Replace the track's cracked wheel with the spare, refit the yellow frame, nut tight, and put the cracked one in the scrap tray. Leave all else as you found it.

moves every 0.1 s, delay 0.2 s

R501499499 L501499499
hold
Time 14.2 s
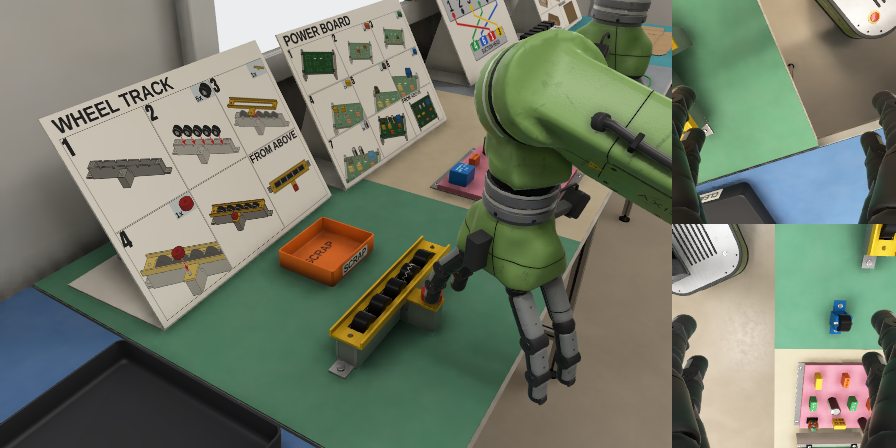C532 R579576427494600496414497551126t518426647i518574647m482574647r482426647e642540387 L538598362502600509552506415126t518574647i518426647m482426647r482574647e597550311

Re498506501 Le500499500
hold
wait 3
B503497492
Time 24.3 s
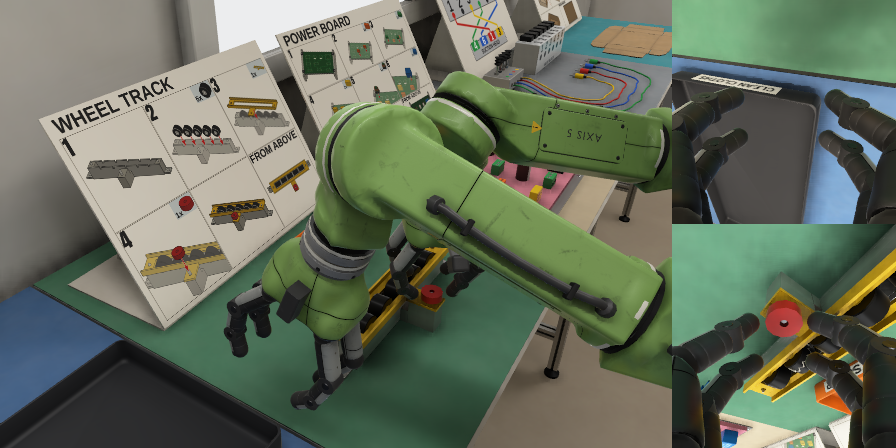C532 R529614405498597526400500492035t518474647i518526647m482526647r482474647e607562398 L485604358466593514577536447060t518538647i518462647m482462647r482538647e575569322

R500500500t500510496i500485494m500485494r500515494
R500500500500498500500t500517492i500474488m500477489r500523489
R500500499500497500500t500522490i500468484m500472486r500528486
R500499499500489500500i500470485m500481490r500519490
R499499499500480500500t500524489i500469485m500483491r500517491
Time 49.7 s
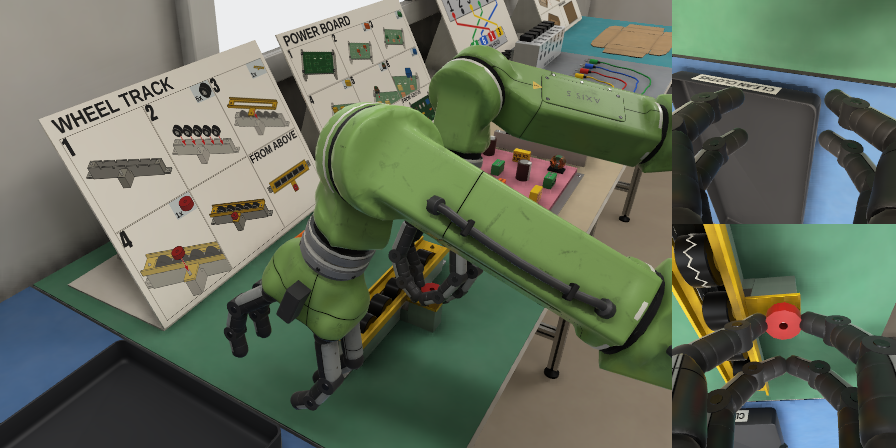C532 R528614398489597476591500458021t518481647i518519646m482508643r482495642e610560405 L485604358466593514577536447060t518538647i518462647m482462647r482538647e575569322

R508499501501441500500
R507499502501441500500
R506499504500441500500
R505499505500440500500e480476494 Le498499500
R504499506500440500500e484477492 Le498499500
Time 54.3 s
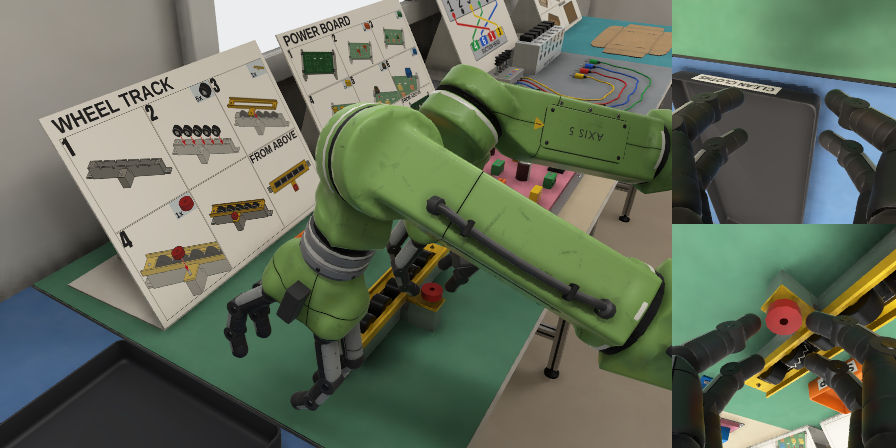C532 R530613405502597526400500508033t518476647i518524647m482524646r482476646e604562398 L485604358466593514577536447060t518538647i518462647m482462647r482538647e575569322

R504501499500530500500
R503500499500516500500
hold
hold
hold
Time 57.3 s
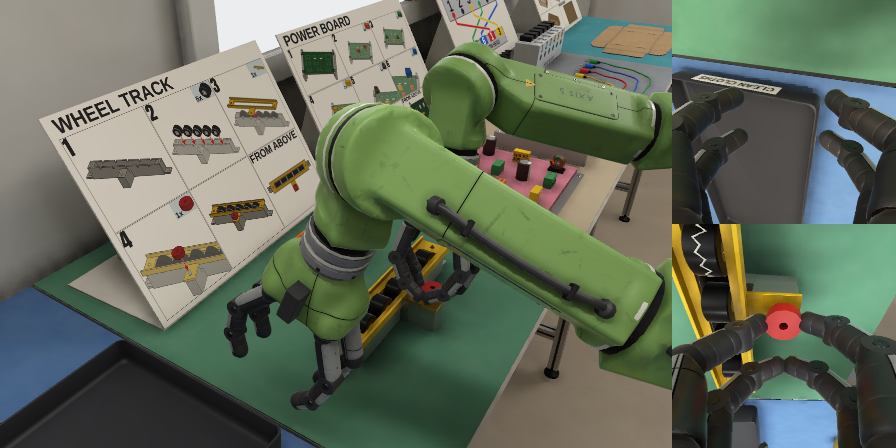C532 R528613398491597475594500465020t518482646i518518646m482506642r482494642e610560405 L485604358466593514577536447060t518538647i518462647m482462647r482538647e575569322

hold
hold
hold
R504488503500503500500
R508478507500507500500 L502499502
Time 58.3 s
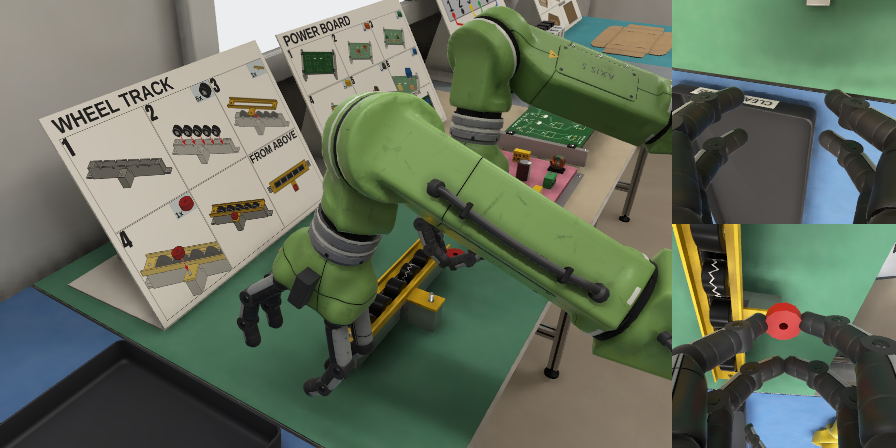C532 R539605408486596478585501447020t518482646i518518646m482506642r482494642e622561406 L490604366471595512579531446060t518538647i518462647m482462647r482538647e575568326

R536512536500538499500 L525499541496500489500
R527526528500536499500 L525500540496500489500
R517538519501531499500 L525500540496500489500
R509539509501521500500 L525502539496500490500
R503532503501512500500 L523506537497500491500
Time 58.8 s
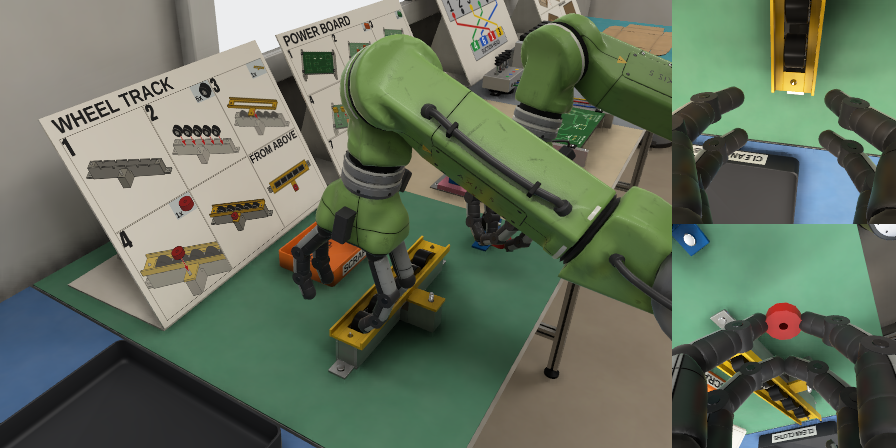C532 R554615425476597490537499407020t518482646i518518646m482506642r482494642e640566403 L504604387489599504583511445060t518538647i518462647m482462647r482538647e570562339

R501522500 L518512527498500493500
R501514499500502500500 L512514517499500495500
R501506499 L507510507
hold
hold
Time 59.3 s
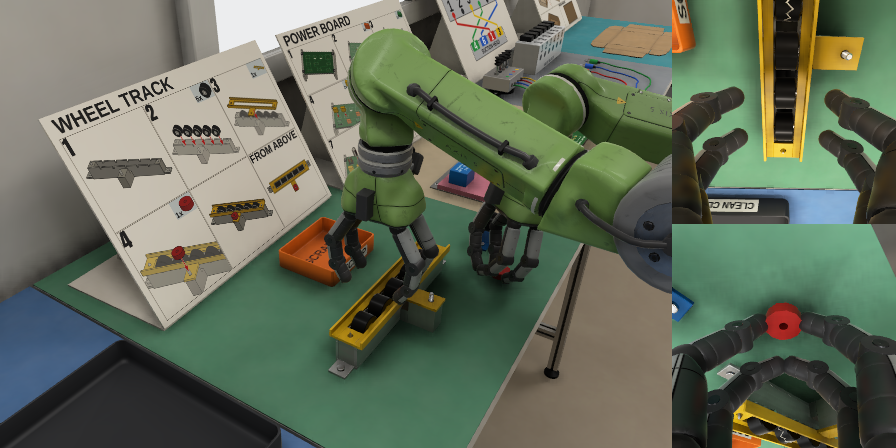C532 R555625426475597493526499403020t518482646i518518646m482506642r482494642e642568402 L513609400500600499583499445060t518538647i518462647m482462647r482538647e568557347

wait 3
L500499499
hold
L500499499
hold
hold
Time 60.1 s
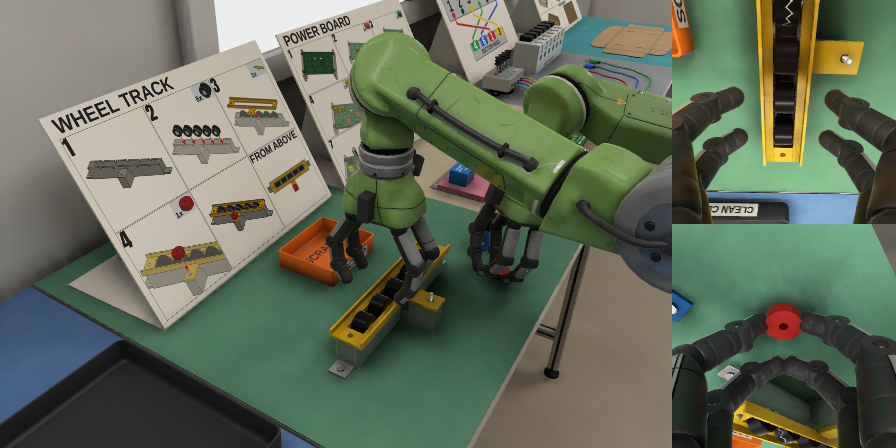C532 R555625426475597493526500404020t518482646i518518646m482506642r482494642e642568402 L513609400500600500583500445060t518538647i518462647m482462647r482538647e568557347

R501500499500499501500t500509497i501486495m500497499r500504499 L501509498
Rt500503499i500495499m500499500r500501500 L501519498
R501500499500499500500t500499500i500501500m500501500r500499500 L501522498
R500500499500498500500t500499500i500501500m500501500 L501518499
Rt500498500i500502500m500502500r500498500 L501511499
R501500500500499500500t500498500i500502500m500503500r500497500
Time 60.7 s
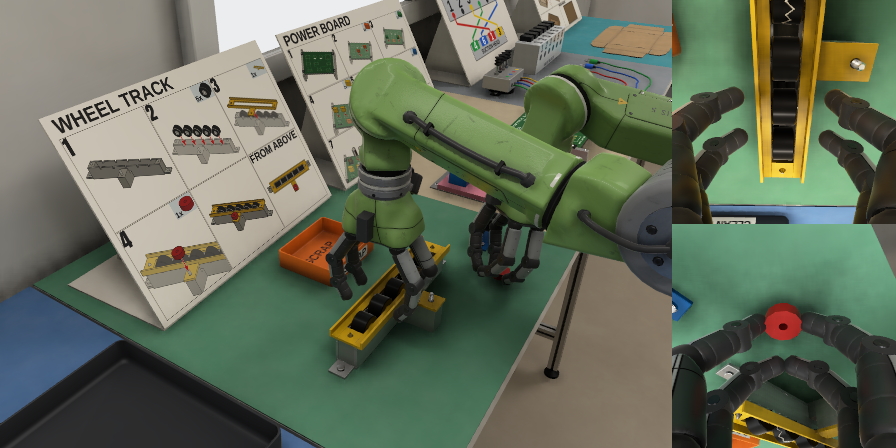C532 R555625426475597492528500404024t518480647i518520647m482507643r482492643e642568402 L513617400500600500583499445060t518538647i518462647m482462647r482538647e568557347

R501498499t500494500i500506500m500509501r500491501
R501497499t500493500i500508500m500513503r500487503
R500497499t500495500i500505500m500513503r500487503
Rt500499500i500502500m500510503r500490503
Ri500499500m500506501r500494501
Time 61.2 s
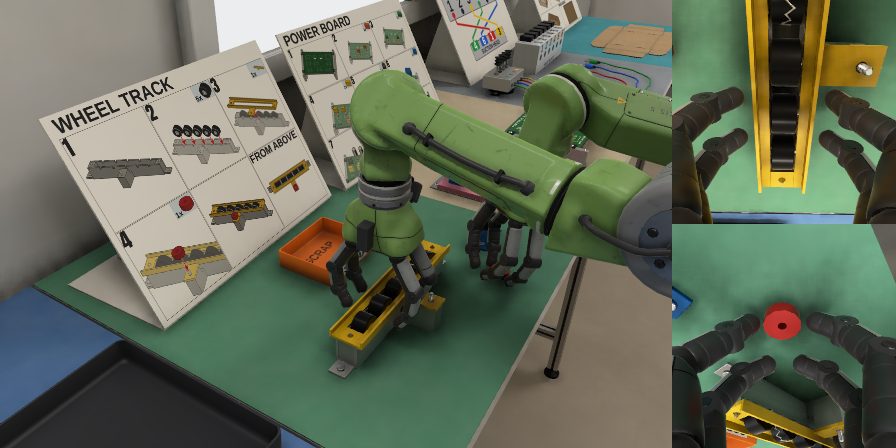C532 R555625426475597492529499404038t518473647i518527647m482519645r482481645e642568402 L513619400500600500583500445060t518538647i518462647m482462647r482538647e569558346

Rm500504501r500496501
hold
hold
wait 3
R500492498 Lt500495500i500505500m500505500r500495500
R500485498
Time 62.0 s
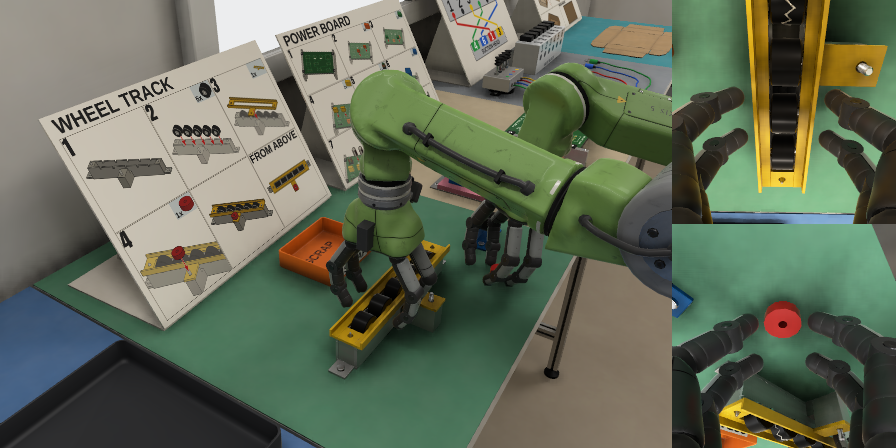C532 R555625426475597492529499404036t518474647i518526647m482525647r482474647e642568402 L513619400500600500583500445060t518538647i518462647m482462647r482538647e569558346

R501481499 Lt500495500i500505500m500505500r500495500
R502481499 Lt500495500i500505500m500505500r500495500
R501481499 Lt500495500i500505500m500505500r500495500
R500481499 Lt500494500i500505500m500505500r500495500
R500482500 Lt500494500i500506500m500506500r500494500
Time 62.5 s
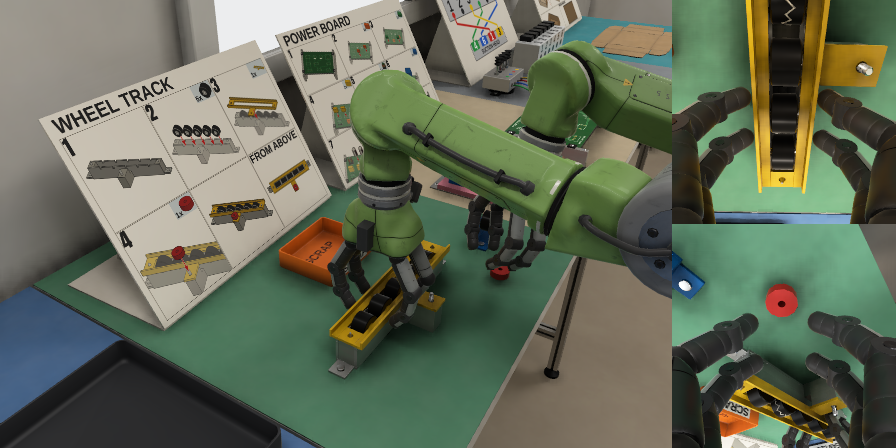C532 R555615426475597492529500404036t518474647i518526647m482525647r482474647e642567402 L513618400500600500583500445045t518530647i518469647m482469647r482530647e569558346

R500483500 Lt500499500i500501500m500501500r500499500
R501489499 Lt500491497i500514496m500514496r500487496
Lt500482494i500526491m500526491r500475491
Lt500475491i500535486m500535486r500466486
Lt500476491
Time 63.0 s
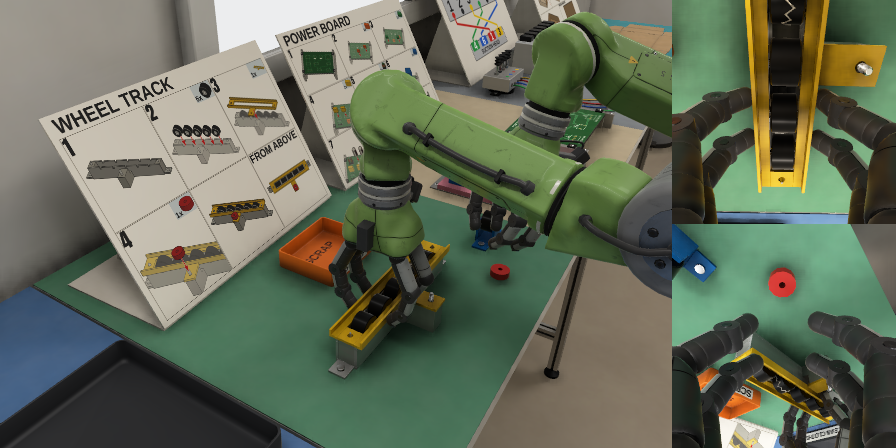C532 R555609426475597492529500404036t518474647i518526647m482525647r482474647e641566402 L513619400500600500583500445040t518528647i518472646m482472646r482528646e569558346

Li500533487m500533487
hold
Rt500498500i500503500m500503500r500497500 L501498499
Rt500492500i500508500m500509500r500491500 L501493499
Rt500492500i500509500m500509500r500491500 L501486499
L500480499
L499476497
Rt500499500 L493474487501500502500
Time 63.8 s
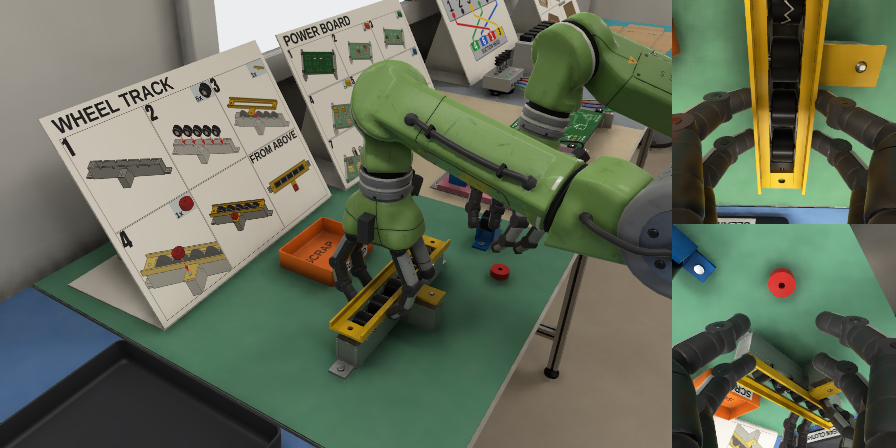C532 R555609426475597492529499404051t518466647i518534647m482534647r482466647e641566403 L513614399500600500583500445040t518527646i518472646m482472646r482527646e569558346

R498499499500499500500 L486474475502500504500
R487497495500493501500 L480482464503500507500
R473494490500486501500 L476490459504500510500
R461493486500478502500 L474497456505500512500
R455492484499472503500 L474499456505500513500
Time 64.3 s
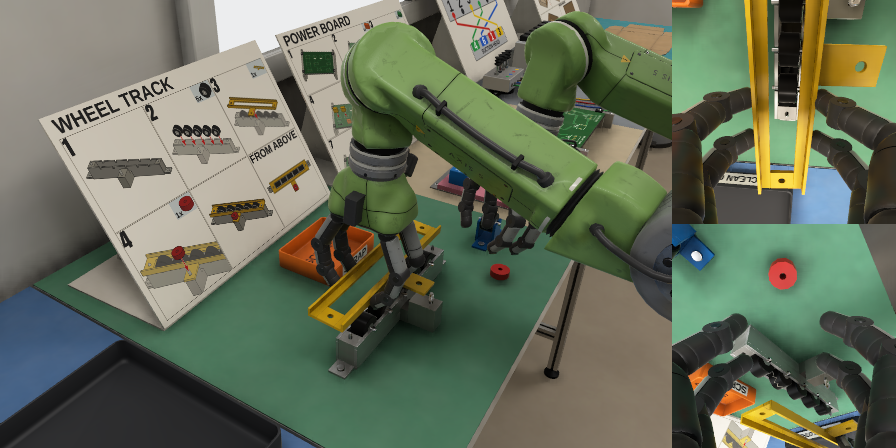C532 R547608423476596488542500409053t518465647i518535647m482535647r482465647e635565404 L503603384487599506582514445040t518527646i518472646m482472646r482527646e570562338

R453493484498468503500 L475500457505500513500
R454495485498469502500 L476499459505500512500
R463501488498476502500 L480499465504500509500
R474506491499483502500 L485499474503500506500
R488506496 L493499485
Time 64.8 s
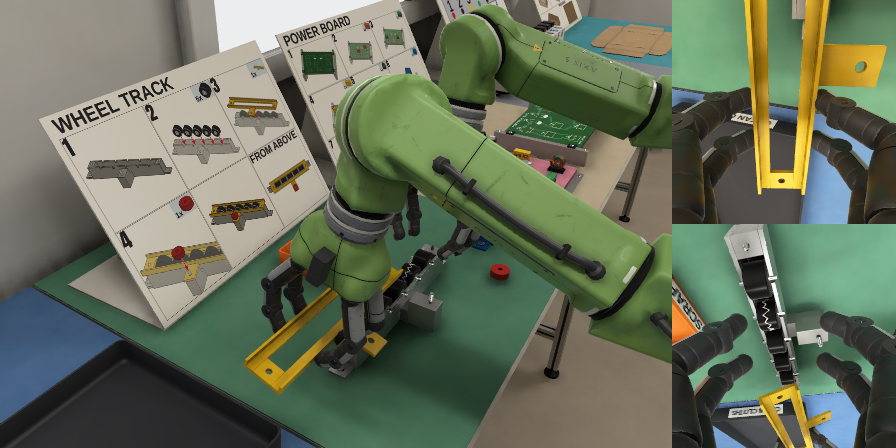C532 R525607416483595474580499440053t518465647i518535647m482535647r482465647e611560411 L489603364469594514578534447040t518527646i518472646m482472646r482527646e576568325

R497502499500497501500 L499499495
hold
R502499500
L501499500
hold
